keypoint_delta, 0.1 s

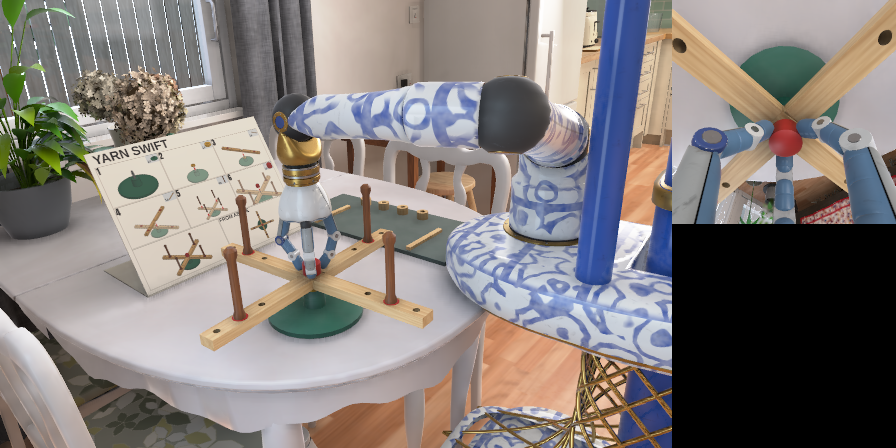R -69 404 832, 1 100 -1, 90 -1 -44, 26, tips 0 -20 145, 19 12 146, -18 11 147. Base. Camera 499, -2 37 93, 100 6 0

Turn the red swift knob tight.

R499499501514500492488501506t500505498i493496497m508495496 B500500500
